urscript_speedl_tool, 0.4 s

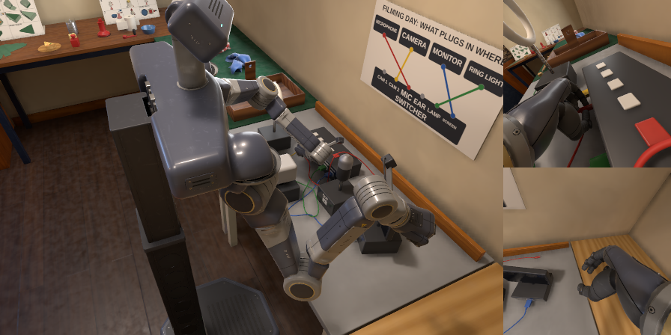R 368 692 553, 10 90 42, 97 0 -24, 29, tips 15 25 124, 23 69 126, 6 69 125, -10 40 66, -21 39 60. L 235 984 1171, 16 93 33, 43 24 -87, 0, tips 13 -36 106, 19 -55 108, 7 -45 62, -10 -43 56, -22 -42 51. Base. Camera 1011, -1 67 75, 100 1 0

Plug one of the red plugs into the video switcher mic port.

speedl(in_tool([0.000, 0.000, 0.000, 0.00, 0.00, 0.00]), a=5) # right
rq_move(178) # right
set_thumb([0.000, 0.000, 0.000]) # right
set_index([0.000, 0.000, 0.000]) # right
set_middle([0.000, 0.000, 0.000]) # right
set_ring([0.000, 0.000, 0.000]) # right
set_little([0.000, 0.000, 0.000]) # right
speedl(in_tool([0.007, 0.002, 0.003, 0.02, 0.03, -0.01]), a=5) # left
rq_move(255) # left
set_thumb([0.000, 0.000, 0.000]) # left
set_index([0.000, 0.000, 0.000]) # left
set_middle([0.000, 0.000, 0.000]) # left
set_ring([0.000, 0.000, 0.000]) # left
set_little([0.000, 0.000, 0.000]) # left
set_base([0.000, 0.000, 0.000])
